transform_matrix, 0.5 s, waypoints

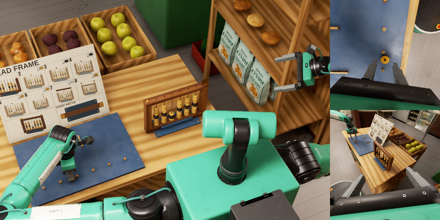R 414 -374 359, 51 70 -50, 86 -45 25, 110. L 477 397 62, 0 0 -100, -100 9 0, 42. Base. Camera -590 475 1588, 61 -25 -75, -36 -93 2
right matrix: 0.048 0.857 0.513 0.414 0.556 -0.449 0.699 -0.374 0.830 0.251 -0.499 0.359; gripper: 0.110
left matrix: -0.087 -0.996 0.001 0.477 -0.996 0.087 -0.002 0.397 0.002 -0.001 -1.000 0.062; gripper: 0.042
base: 0.000 0.000 0.000

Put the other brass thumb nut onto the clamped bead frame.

right matrix: 0.047 0.857 0.513 0.413 0.556 -0.449 0.699 -0.374 0.830 0.253 -0.498 0.359
left matrix: -0.088 -0.996 0.001 0.477 -0.996 0.088 -0.001 0.396 0.001 -0.001 -1.000 0.062
